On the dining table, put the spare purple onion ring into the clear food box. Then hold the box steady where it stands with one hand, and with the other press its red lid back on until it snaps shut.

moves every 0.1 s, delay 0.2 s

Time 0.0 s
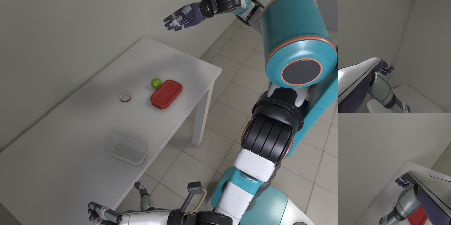C553 R497612441413537468486544589093t515490622i521603619m504605623r487605619l472601598e585626487 L468628291437541566578534553093t515510622i521397619m504395623r487394619l472399598e539696287

hold
Lm500501500
Li498500500m500515501r500508502l500502501
Li496500500m500539494r500536501l501519507
Li495500500m501557477r501558485l504543503
Lm502550466r503560464l509560482
Lm502528471r504537462l509547467
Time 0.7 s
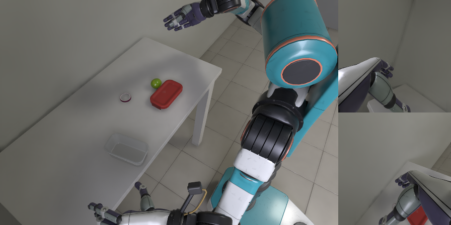C553 R497612441413537468486544589093t515490622i521603619m504605623r487605619l472601598e585626487 L468628291437541566578534553079t515510622i517397619m504435617r487431620l473419605e539696287

Lr503515473l507524471
Lm501503494l502505487
Lr500501495l502502494
L495500509500503499500t500496500i499503501m500501499r500501497
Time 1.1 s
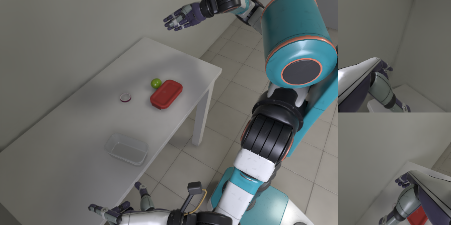C553 R497612441413537468486544589093t515490622i521603619m504605623r487605619l472601598e585626487 L468628291437541566578534553065t515510622i516397619m506463588r491468581l481466574e539696287

L488501522500506498500t500492500i499506502
L480502535501510498500t500490500i500509503r500500499
L475503544501513497500t500490499i500510502
L473503549501514497500t500490496i500510497
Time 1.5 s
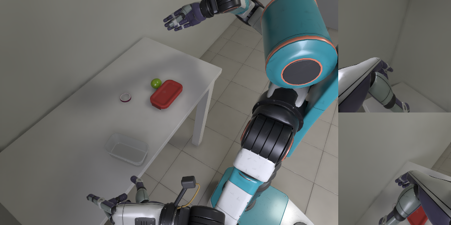C553 R497612441413537468486544589093t515490622i521603619m504605623r487605619l472601598e585626487 L464628301444542572583532546054t515503622i515403620m506464587r491469578l482468571e536695287

L473503552500514497500t500489489i500510491
R501499500 L475503554499514497500t500490487i500510486e475492505
L478503555499514496500t501491489i501510487e474491506
L481503555498514497500t501491493i501510492e474489505
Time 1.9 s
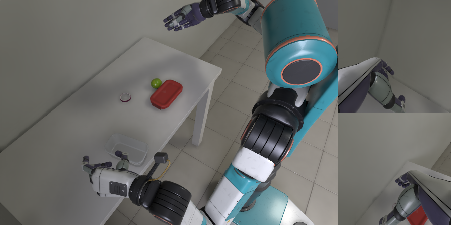C553 R497612441413537468486544589093t515490622i521603619m504605623r487605619l472601598e585626487 L453630324463544582592528527033t515488612i515417613m506464587r491469578l482468571e526692289

L484503556496514498500t502490495i502510497e473488506
R502499499 L489502558495513498500t501490497i501509499
R500499499 L492502558494512498500t501490498i501510499
L494504558492512498500i500505500
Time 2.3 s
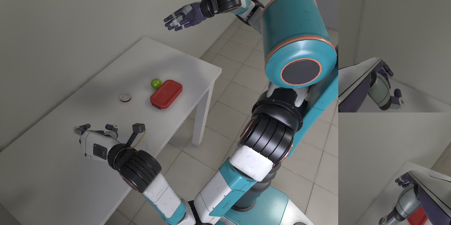C553 R497612441413537468486544589093t515490622i521603619m504605623r487605619l472601598e585626487 L446632349483550585597524505015t517477605i517429605m506464587r491469578l482468571e514687291

L496506558491511499500t500499500i500504500
L499507559490511500500t500501500i500502500e472484521
L501509559489511501500t500499500e472485527
L504512558487511501500t500497500e474485529
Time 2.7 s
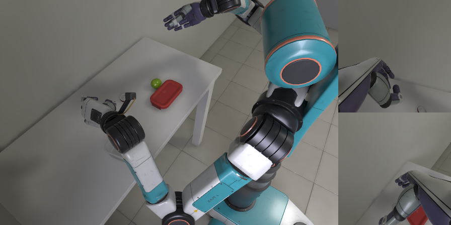C553 R497612441413537467486544589093t515490622i521603619m504605623r487605619l472601598e585626487 L445635374498562578597521485007t517472604i518435605m506464587r491469578l482468571e501679297

L507516560485511502500t500498499i501503498m500500499r500500499
R500500501 L509518559483510504500t501494497i502508496m500501497r500501496l501500497
L509523555481509505500t500499500i500501500m500499500r500500499l501500500
L508529550478508506500i499497501m500500501l500500501
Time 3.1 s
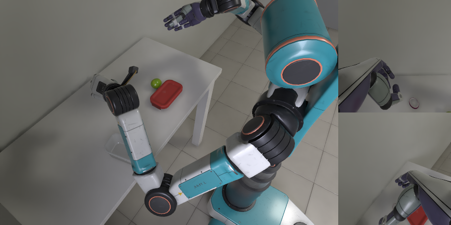C553 R497612441413537468486544589093t515490622i521603619m504605623r487605619l472601598e585626487 L448643399507578562592519466001t518468603i519439603m506464586r491469577l482468570e491672311

L506534544475507508500
R501499500 L504539535474506510500m500500501r500500501
L501545527475505511500
L500550519477506509500
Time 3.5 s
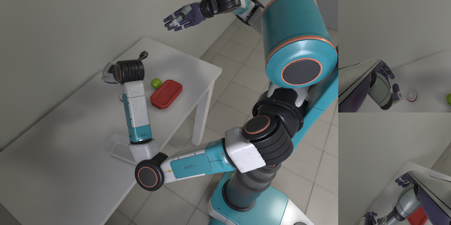C553 R497612441413537468486544589093t515490622i521603619m504605623r487605619l472601598e585626487 L450659417503596529586513450003t517468604i518437604m506464587r491469578l481468570e485666327

L500552513480506506500
L500548508485506503500
L500542505490506501500
L500534502493505500500
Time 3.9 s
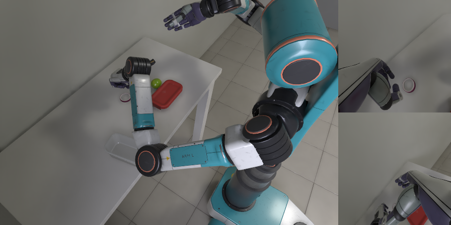C553 R497612441413537468486544589093t515490622i521603619m504605623r487605619l472601598e585626487 L449681422495600499580504440003t518468604i518436604m506464587r491469578l481468571e486667334

L500526501495504500500
L501515500497502500500
L501505500
hold
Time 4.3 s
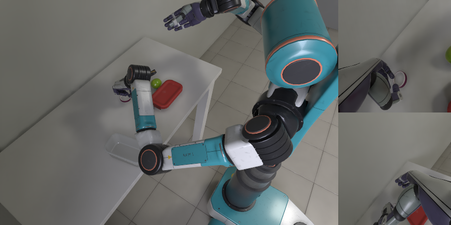C553 R497612441413537468486544589093t515490622i521603619m504605623r487605619l472601598e585626487 L449693423494599491576498435003t518468604i518436604m506464587r491469578l481468571e488670334

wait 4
L500499499
hold
hold
L500500500
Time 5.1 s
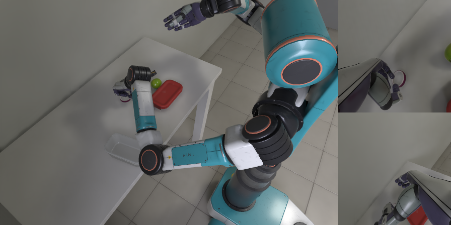C553 R497612441413537468486544589093t515490622i521603619m504605623r487605619l472601598e585626487 L449693423494599491576499435003t518468604i518436604m506464587r491469578l481468571e488670334

L500505498
L500511497
L500513497
L500511499
L500508500
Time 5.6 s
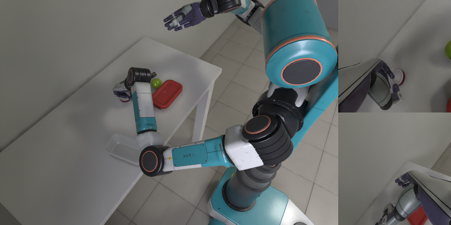C553 R497612441413537468486544589093t515490622i521603619m504605623r487605619l472601598e585626487 L449696422494599491576498435003t518468604i518436604m506464587r491469578l481468571e489671333

L501506500
hold
hold
hold
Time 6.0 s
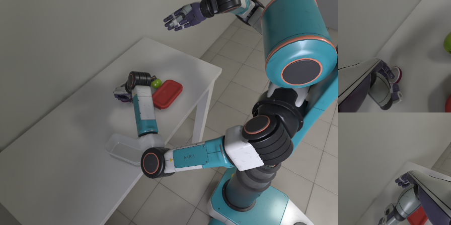C553 R497612441413537468486544589093t515490622i521603619m504605623r487605619l472601598e585626487 L449700422494599491576498435003t518468604i518436604m506464587r491469578l481468571e490672332

L500501500
L500503500
hold
Li500500501
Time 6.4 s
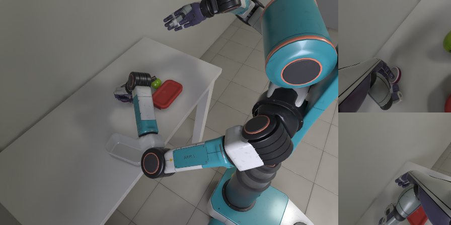C553 R497612441413537468486544589093t515490622i521603619m504605623r487605619l472601598e585626487 L449700422494599491576499435003t518468604i518437604m506464587r491469578l481468571e490673332

L501501499499500499500
hold
hold
Lt500499500i500501500
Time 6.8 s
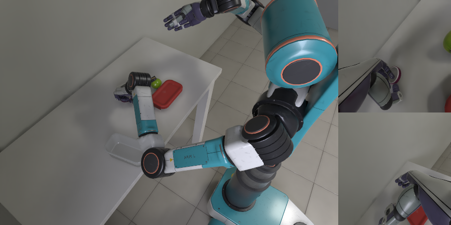C553 R497612441413537468486544589093t515490622i521603619m504605623r487605619l472601598e585626487 L449700422495599491576498435003t518468604i518437604m506464587r491469578l481468571e490672333

Lt500495500i500504500
hold
Li501504500
Lt500498500i501504499
Li501504499
L500501500t500498500i500504499
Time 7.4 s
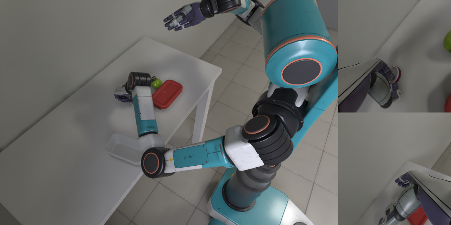C553 R497612441413537468486544589093t515490622i521603619m504605623r487605619l472601598e585626487 L449700422495599491576498435000t518463604i519441604m506464587r491469578l481468571e490672333

Lt500497500i500504499
Lt500501500i500500501
Lt500499498i500502499m500501498r500501497l501500498
Lt501498498m500502496r500501496l502501496
Lt501496498i501503498m500502496r500501496
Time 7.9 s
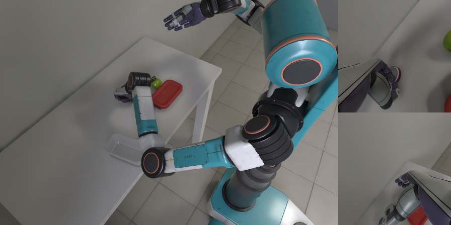C553 R497612441413537468486544589093t515490622i521603619m504605623r487605619l472601598e585626487 L449700422495599490576498435000t517462604i519445603m506464587r491469578l481468571e490672333

Lm500502496r500501496l502501496
Lt500496499m500502496r500501496l502500496
L500498499i500503499m500502496r500501496l501500496
L501492499m500501496r500501496l501500497
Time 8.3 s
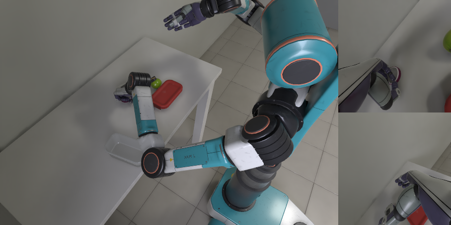C553 R497612441413537468486544589093t515490622i521603619m504605623r487605619l472601598e585626487 L449700422495599490576498435000t518461603i520445602m507466582r492470574l483469565e490672333

L500482498m500501496r500501496l500500497
L500470497i501504498m500501496r500501496
L500461496500500501500e489484502
L501455493499499501500m500500497r500500497l501500499e487480502
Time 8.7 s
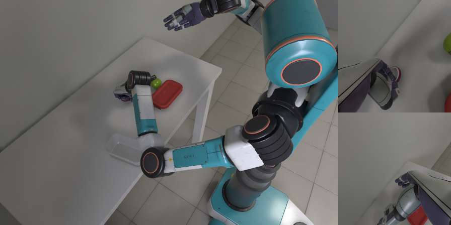C553 R497612441413537468486544589093t515490622i521603619m504605623r487605619l472601598e585626487 L449695421495599490576498435000t517461604i519445603m507468577r492471569l483469561e488670333

L502453487498498502500
L503461474495497504500
L505473461492495505500
L505486453491494506500
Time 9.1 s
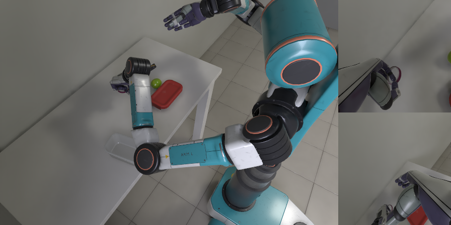C553 R497612441413537468486544589093t515490622i521603619m504605623r487605619l472601598e585626487 L450676416492599488577499437000t517461604i520446603m507468574r492471567l483469559e483663331

L505493450491494507500
L506498448491494506500
L506500448492494505500
L505501448494493504500
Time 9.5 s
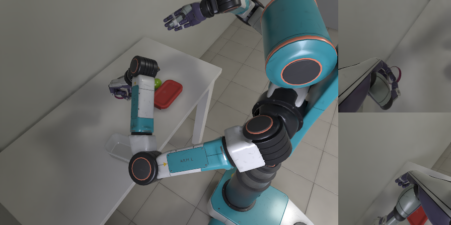C553 R497612441413537467486544589093t515490622i521603619m504605623r487605619l472601598e585626487 L451670396484596475583499444000t517461604i520446603m507468574r492471567l483469559e482661318

L505502448496493502500
L505504449497494501500e510493454
L504504452498494500500e511489454
L503506459498495500500
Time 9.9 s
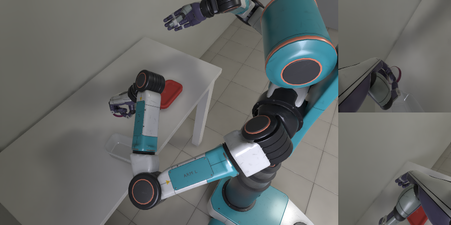C553 R497612441413537467486544589093t515490622i521603619m504605623r487605619l472601598e585626487 L454671373482593467588500452000t517461604i520446603m507468574r492471567l483469559e486659299

L503509467498496500500
L503511477499497500500
L502512486499498500500
L501508493
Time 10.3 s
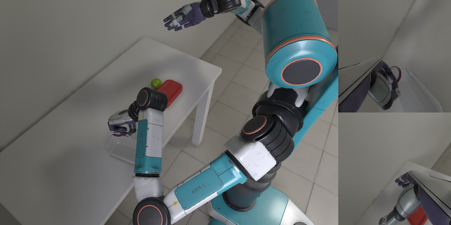C553 R497612441413537467486544589093t515490622i521603619m504605623r487605619l472601598e585626487 L455674356484592464591500458000t517461604i520446603m507468574r492471567l483469559e491655284

hold
hold
hold
L500507500500499501500
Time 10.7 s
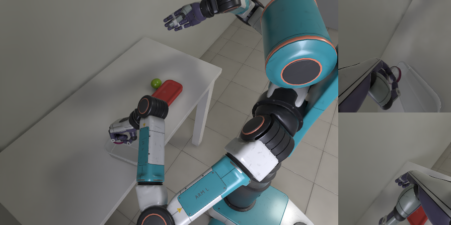C553 R497612441413537468486544589093t515490622i521603619m504605623r487605619l472601598e585626487 L455677353484591463591499459000t517461604i520446603m507468574r492471567l483469559e492655282

L500515499
L500521498
L500523498
L500523499
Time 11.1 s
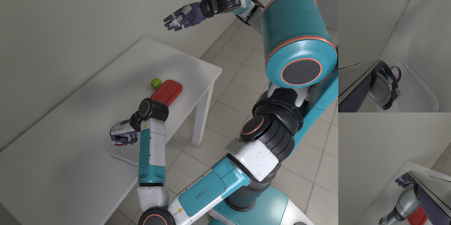C553 R497612441413537468486544589093t515490622i521603619m504605623r487605619l472601598e585626487 L455683353484591463592500460000t517461604i520446603m507468574r492471567l483469559e494657280

L500522498
L500519498
L499516497
L499512498
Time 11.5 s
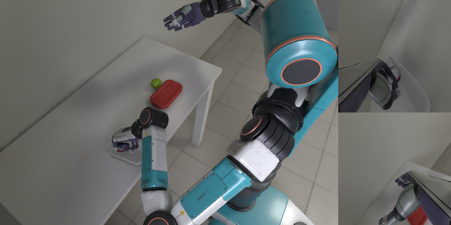C553 R497612441413537468486544589093t515490622i521603619m504605623r487605619l472601598e585626487 L455692352484591462592500460000t517461604i520446603m507468574r492471567l483469559e496659279

L500509498
L500505499
hold
hold
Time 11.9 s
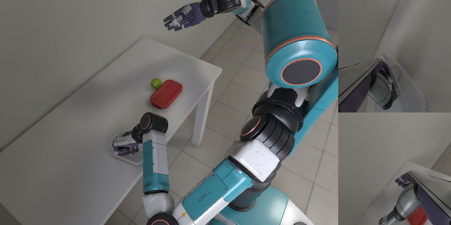C553 R497612441413537468486544589093t515490622i521603619m504605623r487605619l472601598e585626487 L455697351484591463592500460000t517461604i520446603m507468574r492471567l483469559e498659278

hold
Lt501498499i500501499
Lt501500500i500499500r500500501
Lt500501500r500500501
Lr500500499
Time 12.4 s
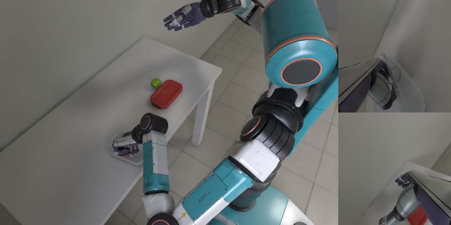C553 R497612441413537468486544589093t515490622i521603619m504605623r487605619l472601598e585626487 L455697351484591463592500460000t518462604i520445603m507468574r492471567l483469559e498659277

Lt500501500i500499500r500500499
Lt500502500
Lt499506500i499495501m500500501r499500500l500500501
Lt500507500i499493502m500498507r499500503l499500506
